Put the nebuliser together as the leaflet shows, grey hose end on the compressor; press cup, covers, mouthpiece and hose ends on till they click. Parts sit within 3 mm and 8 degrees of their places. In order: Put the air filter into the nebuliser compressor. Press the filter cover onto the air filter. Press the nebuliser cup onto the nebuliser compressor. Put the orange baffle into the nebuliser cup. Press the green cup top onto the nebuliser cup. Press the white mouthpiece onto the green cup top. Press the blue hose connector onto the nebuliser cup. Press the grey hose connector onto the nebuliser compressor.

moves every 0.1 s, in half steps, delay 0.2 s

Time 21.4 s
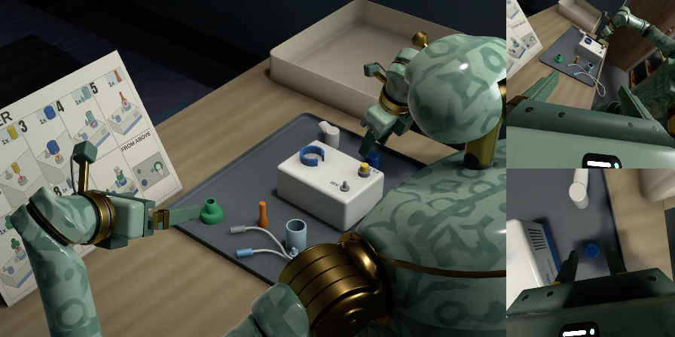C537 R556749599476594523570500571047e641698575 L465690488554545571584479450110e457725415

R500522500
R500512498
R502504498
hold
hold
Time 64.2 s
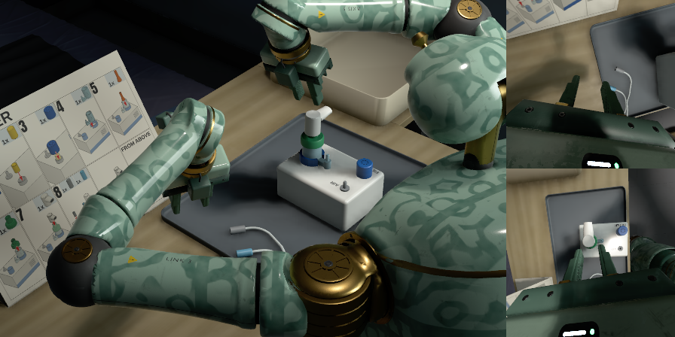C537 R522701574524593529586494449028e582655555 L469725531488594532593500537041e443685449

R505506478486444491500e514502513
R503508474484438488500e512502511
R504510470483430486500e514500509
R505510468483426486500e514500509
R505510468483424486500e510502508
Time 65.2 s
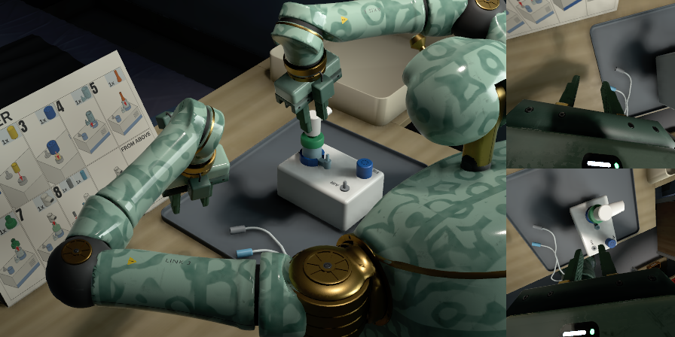C537 R524705559513597522568475569028e588654559 L469725531488594532593500537041e443686450

R507510469481424486500
R504510470484424486500
R502510472488424487500
R497512475494422489500
R492514478498422489500
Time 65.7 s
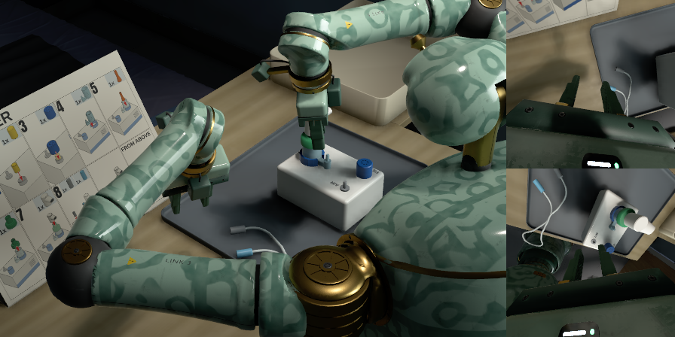C537 R526708551513598514501485599028e589654559 L469725531488594532593500537041e443686450

R488516481504422493500
R483518484507422495500e491502496
R478520489513422497500e489504496
R473520490518424502500
R469522493520424504500
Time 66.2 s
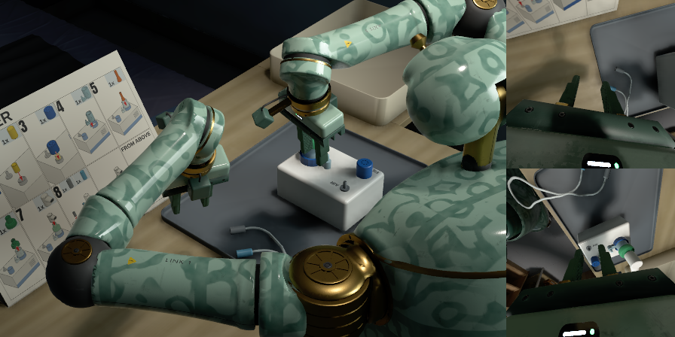C537 R523713545508597523432488572028e586652557 L469725531488594532593500537041e443685450

R466520495521424507500
R465520491523426509500
R466518489523426509500
R463520490521424507500
R463520490521424507500
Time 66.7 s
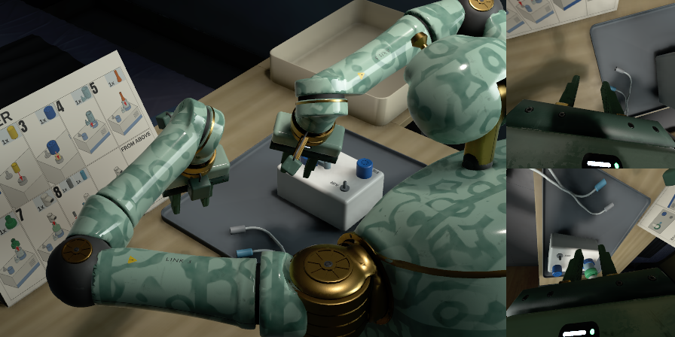C537 R514719543481590538403477505028e586653557 L469725530488594532593500537041e443685450

R466520487521426508500
R466520485521426508500
R466520485521424508500
R466520485521424508500
R467522483521424508500
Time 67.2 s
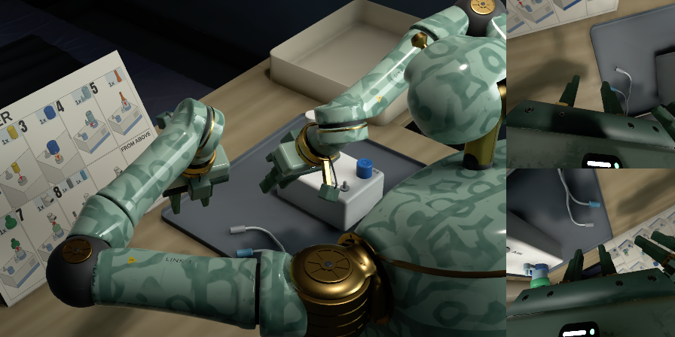C537 R504725540449580530427478435028e589658561 L469725530488594532593500537041e443685449

R469520483521426508500
R475518484519434508500
R480520488515444507500
R484536490513456507500
R487552493509466504500
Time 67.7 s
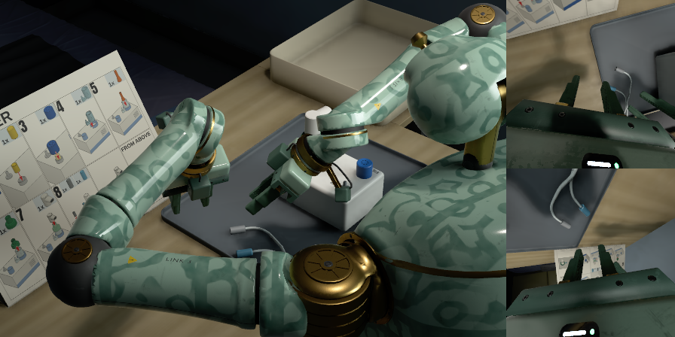C537 R495731535431573502489492401028e593665566 L469725531488594532593500537041e443685449

R493554494506480501500
R498546498
R500526500
hold
R502500498500500500500
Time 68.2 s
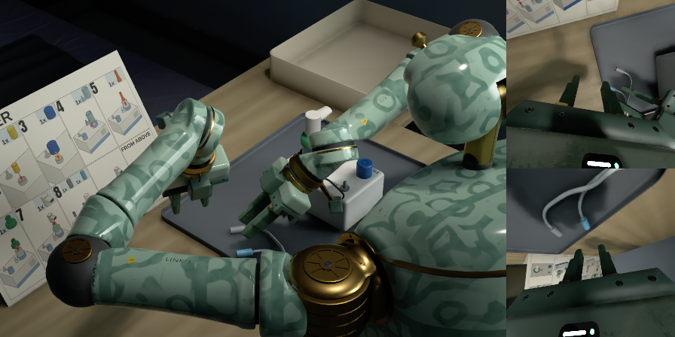C537 R492743533430571489516500401028e590673567 L469725531488594532593500537041e443685450

hold
hold
R500498500
R498506500500498500497
R498520500500494500500
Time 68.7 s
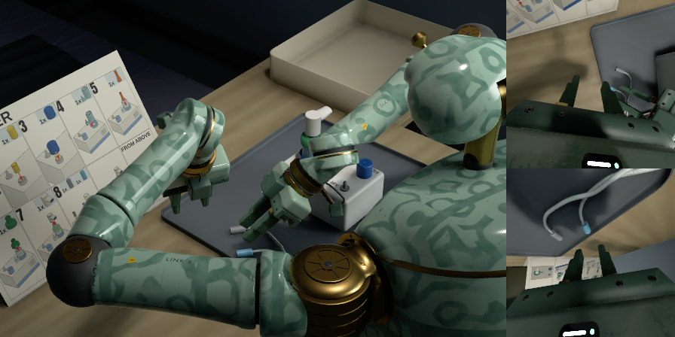C537 R492744533430571489516500401028e590674567 L469725531488594532593500537041e443685450

R498532500
R498536500
R500536500
R502532500
R502524500
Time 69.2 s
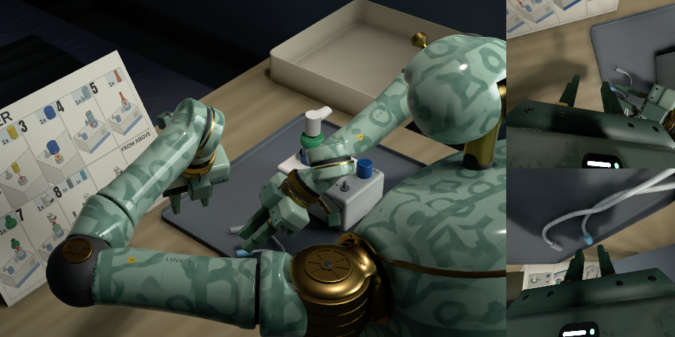C537 R492752534431571487518500402025e589679567 L469725531488594532593500537041e443685450

R500516498
R500510498
hold
R500502500
R500502500500500500475
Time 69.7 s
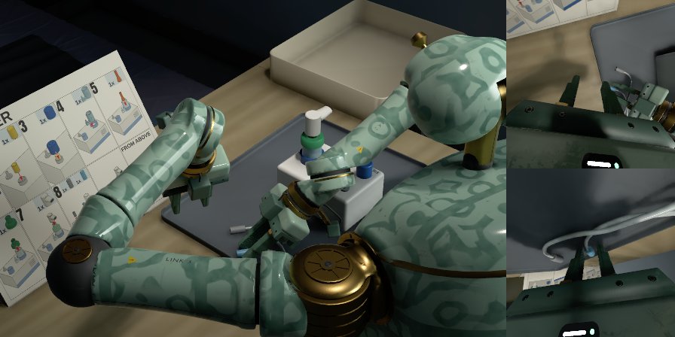C537 R492757533431571487518500402025e588684567 L469725531488594532593500537041e443685450

hold
hold
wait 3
R500484500496502499500
R500466500492508498500
R498462498486516499500
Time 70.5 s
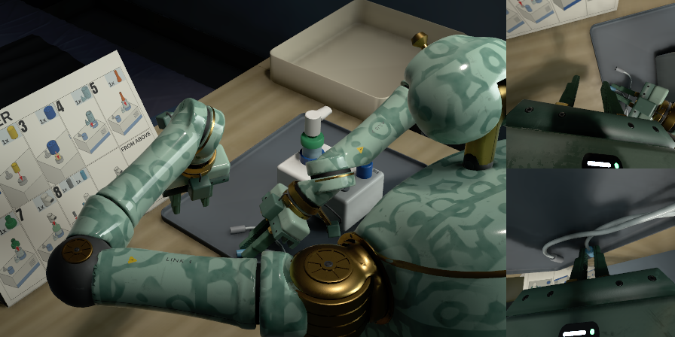C537 R492757534431571487518500402013e588685567 L469725530488594532593500537041e443685450

R498466498480522498500
R496470499476526497500
R496470499476526497500
R498470500476526497500
R500470500476526499500
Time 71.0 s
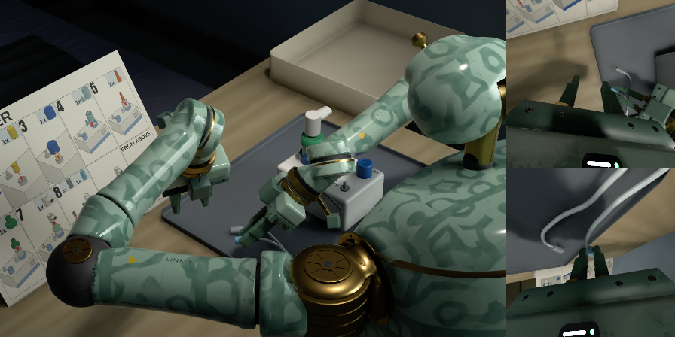C537 R491749534430570488502485401013e590682568 L469725531488594532593500537041e443685450

R503474503476526499500
R505474505476526497500
R507474506476526497500
R511476506476526497500
R512478509476526497500
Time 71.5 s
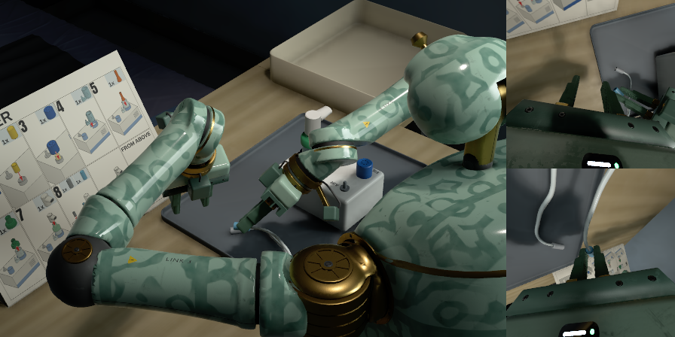C537 R492741534429570489477463410013e594684570 L469725531488594532593500537041e443685450

R514478509476526497500
R514478509476526497500
R512478509476526497500
R513478507476526497500
R512478509476526497500
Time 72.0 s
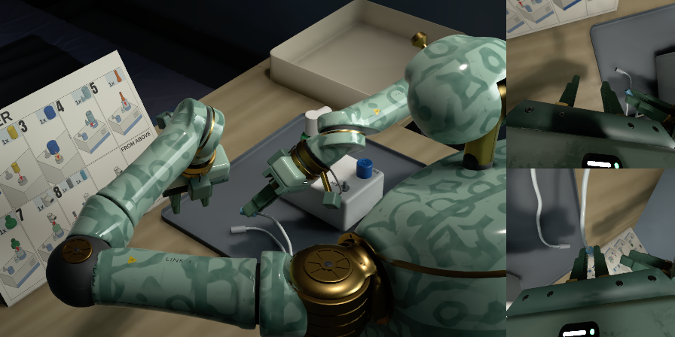C537 R495735537429569492455445430013e598685572 L469725531488594532593500537041e443685449

R514478511476526497500
R514478509476526497500
R514478509476526497500
R514480509476526497500
R516482510476526499500
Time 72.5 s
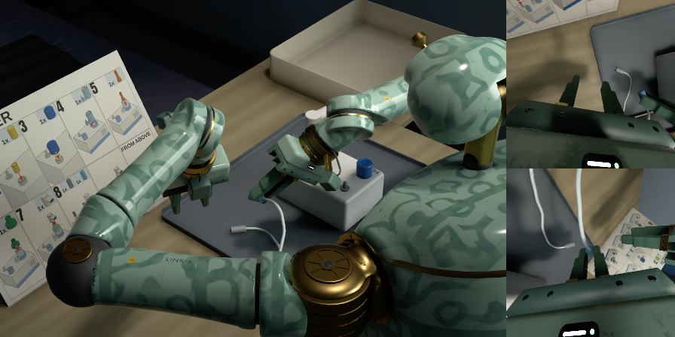C537 R498729539429570494439433458013e603686573 L469725531488594532593500537041e443685449

R518484512476526499500
R520484512476526499500
R519486514476526499500
R521488515476526499500
R525490518476528499500
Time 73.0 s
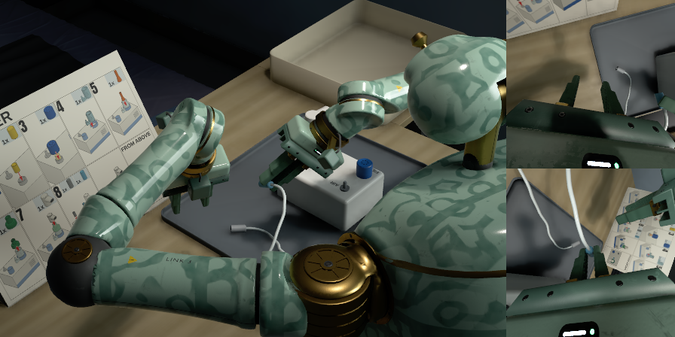C537 R503724543429570495431429491013e608687575 L469725531488594532593500537041e443685449

R527492518478526499500
R528494520478526499500
R530496521475526501500
R530498523475526501500
R530498523475526501500
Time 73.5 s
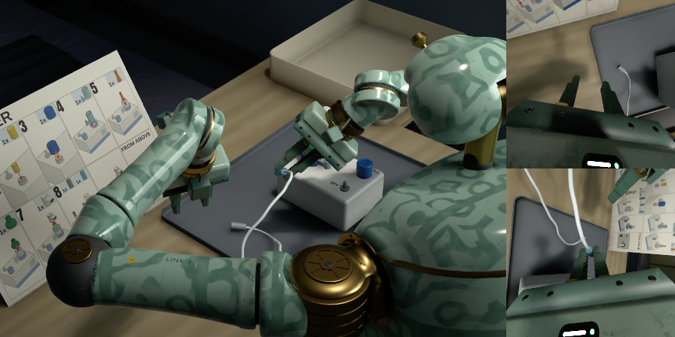C537 R510722548428570498432431525013e616690576 L469725531488594532593500537041e443685449

R530498523477528501500
R530498521477528501500
R532498521475526501500
R532498523475526501500
R530498523476526499500
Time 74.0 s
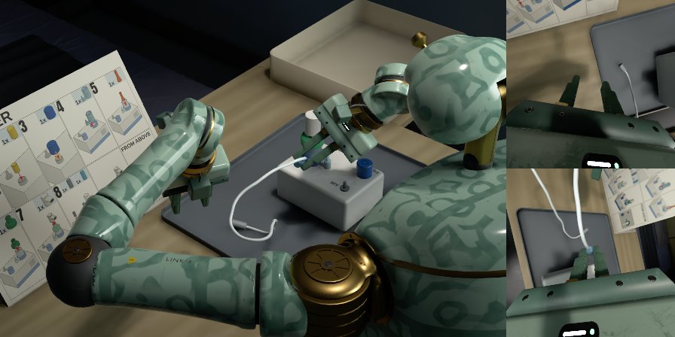C537 R518722554427569501444440557013e626694577 L469725531488594532593500537041e443685449

R530498523478526499500
R532498521477526501500
R532498521477526501500
R530498523475528501500
R530498523475528501500
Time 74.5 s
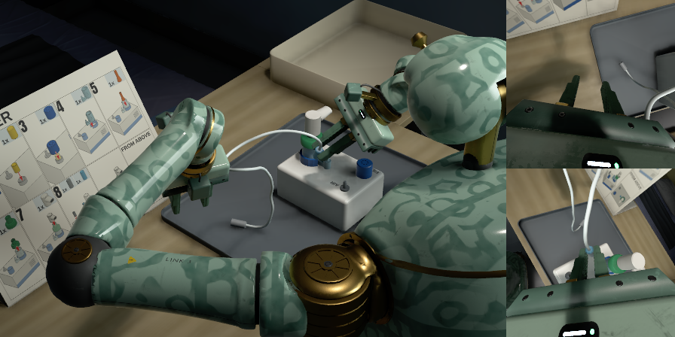C537 R527721560427569503461455581013e636698576 L469725531488594532593500537041e443685449

R532498523477526501500
R532498521477526501500
R530498521475526501500
R528502520476526499500
R524504519478524499500
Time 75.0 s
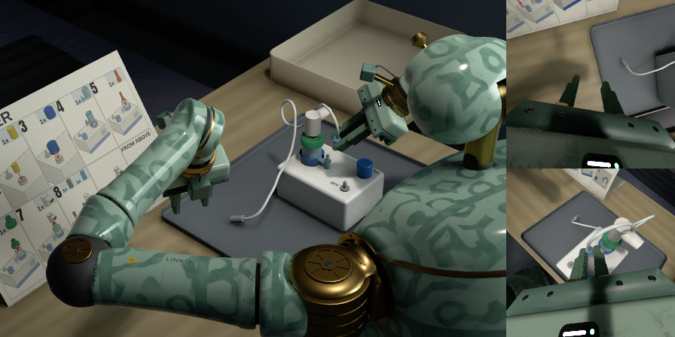C537 R535721567428569506485476596013e645700574 L469725531488594532593500537041e443685449

R516510514482522500500
R507516508485518501500
R501518504489514502500
R498518502490512500500
R498510500
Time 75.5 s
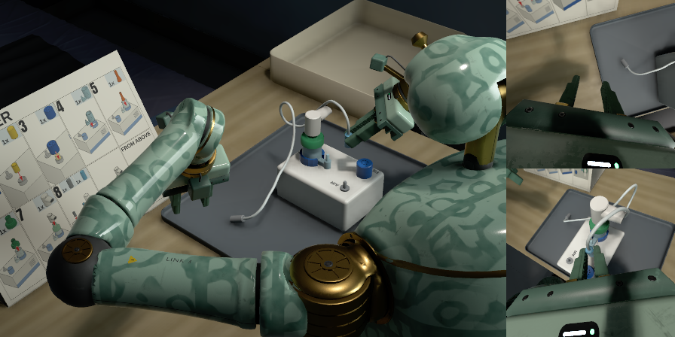C537 R541723571429570508507495600013e649702572 L469725531488594532593500537041e443685449

hold
hold
hold
hold
hold
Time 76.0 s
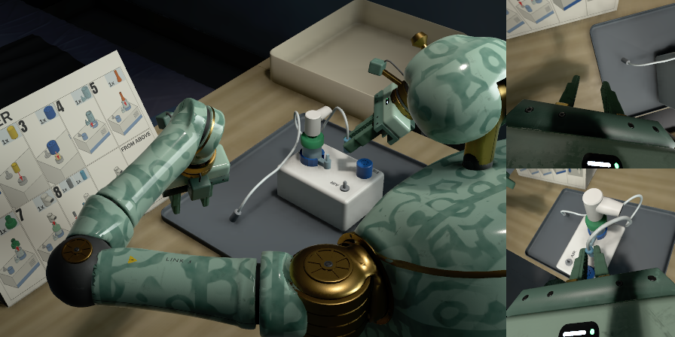C537 R540726572430571508512500599013e649704572 L469725531488594532593500537041e443685450

hold
hold
hold
hold
hold
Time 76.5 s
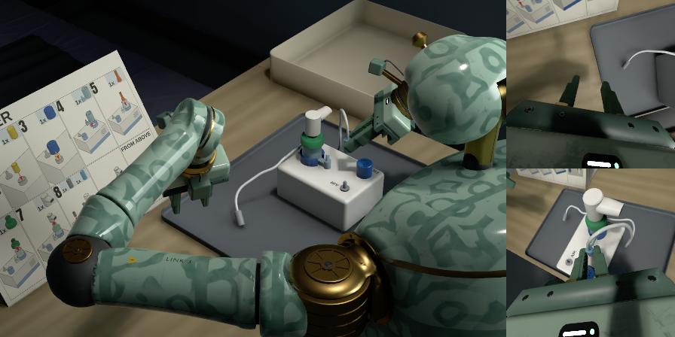C537 R540726572430571508512500599013e649704572 L469725531488594532593500537041e443685450

hold
hold
hold
hold
hold
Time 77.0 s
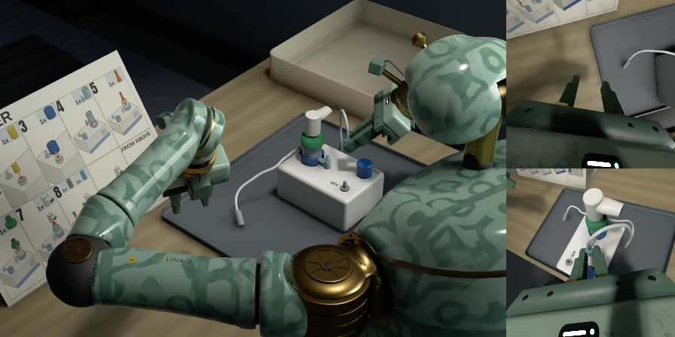C537 R540726572430571508512500599013e649704572 L469725531488594532593500537041e443685450

hold
hold
hold
hold
hold
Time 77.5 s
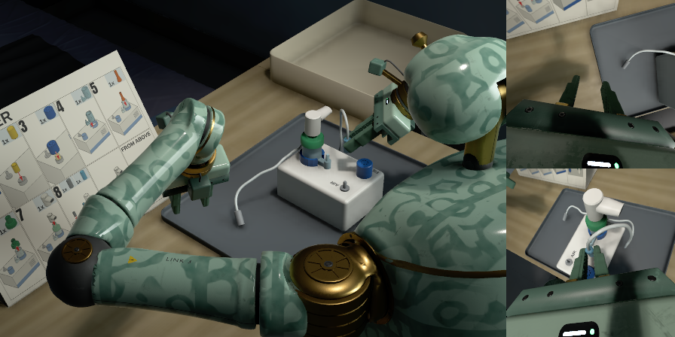C537 R540726572430571508512500599013e649704572 L469725531488594532593500537041e443685450

R479502502
R460504504
R458504505500502500500
R469504504
R484506501
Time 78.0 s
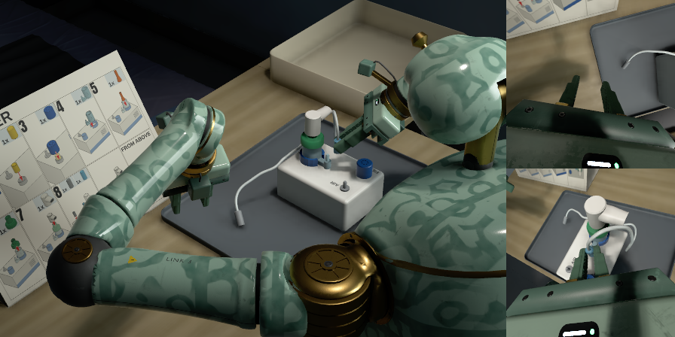C537 R535727572430571508512500599013e644704573 L469725531488594532593500537041e443685450

R496510501
R500512500
R502514498
R500516498
hold
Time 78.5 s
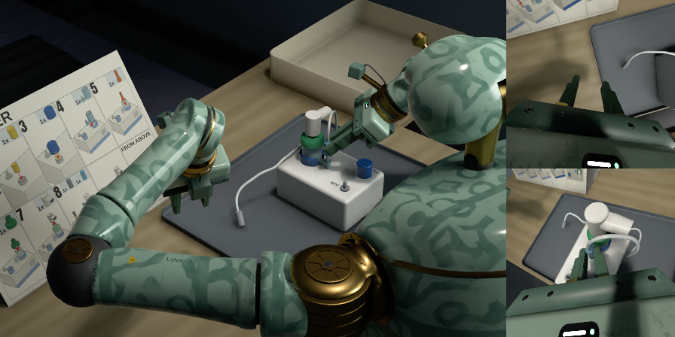C537 R531729573429570509512500599013e640706573 L470725530488594532593500537041e443685450

hold
hold
R500508498
R500502498
R498502500
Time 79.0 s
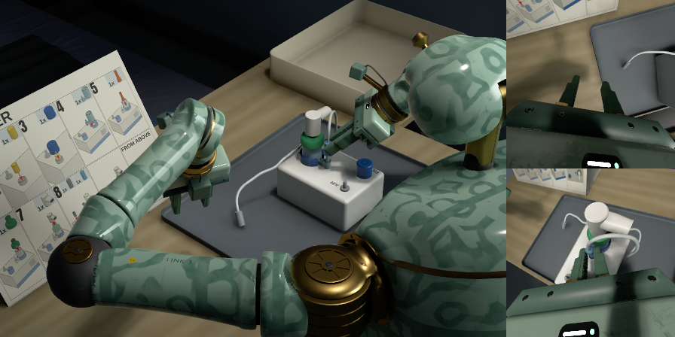C537 R531729573429569509513499599013e641706573 L470725530488594532593500537041e443685450

R496502499
R496502499
R496502499
R498502500
R502502498
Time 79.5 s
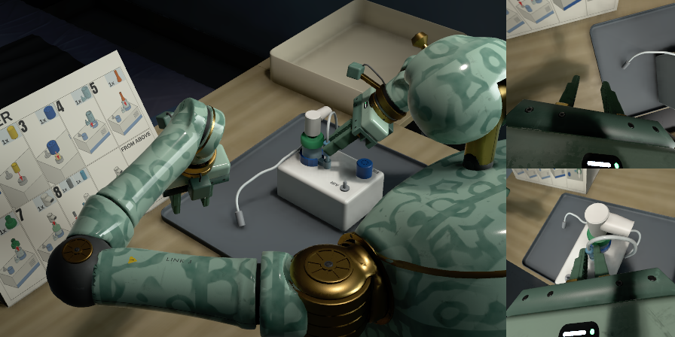C537 R531729573430571509512500599013e640706573 L469725530488594532593500537041e443685450

R504502499
R506502499
R509502498
R509502498
R502502498
R498502502
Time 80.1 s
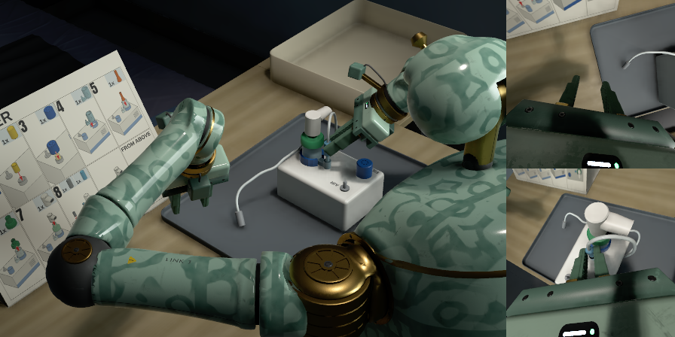C537 R531729573429570509512500599013e641706573 L469725530488594532593500537041e443685449

R498506502
R500510500
hold
R500508502500500500500
hold
